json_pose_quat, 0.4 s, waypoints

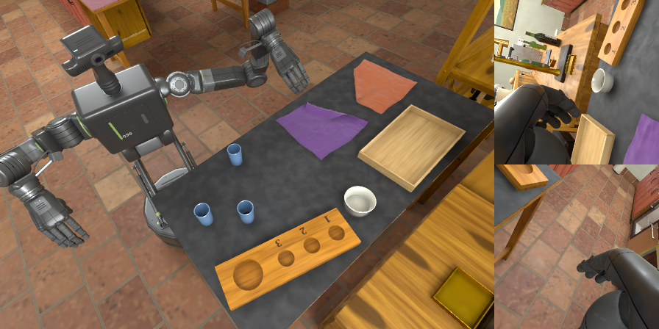R 438 -255 195, 0 0 -100, 98 22 0, 96, tips 15 -12 123, 21 106 124, 4 106 125, -13 107 122, -28 104 102. L 385 553 273, 29 43 -86, -92 36 -13, 68, tips 15 -6 125, 21 -89 125, 4 -89 125, -12 -89 122, -27 -91 109. Base. Camera 1000 88 892, -54 21 -81, 49 87 -10
{"right": {"position": [0.438, -0.255, 0.195], "rotation": [0.001, -0.626, -0.780, 0.001], "gripper": 0.096, "thumb": [0.015, -0.012, 0.123], "index": [0.021, 0.106, 0.124], "middle": [0.004, 0.106, 0.125], "ring": [-0.013, 0.107, 0.122], "little": [-0.028, 0.104, 0.102]}, "left": {"position": [0.385, 0.553, 0.273], "rotation": [0.251, -0.557, 0.786, 0.096], "gripper": 0.068, "thumb": [0.015, -0.006, 0.125], "index": [0.021, -0.089, 0.125], "middle": [0.004, -0.089, 0.125], "ring": [-0.012, -0.089, 0.122], "little": [-0.027, -0.091, 0.109]}, "base": [0.000, 0.000, 0.000]}

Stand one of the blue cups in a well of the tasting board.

{"right": {"position": [0.438, -0.294, 0.177], "rotation": [0.001, -0.612, -0.791, 0.001]}, "left": {"position": [0.374, 0.471, 0.231], "rotation": [0.160, -0.485, 0.858, 0.061], "gripper": 0.069, "thumb": [0.015, -0.005, 0.125], "index": [0.021, -0.089, 0.126]}}
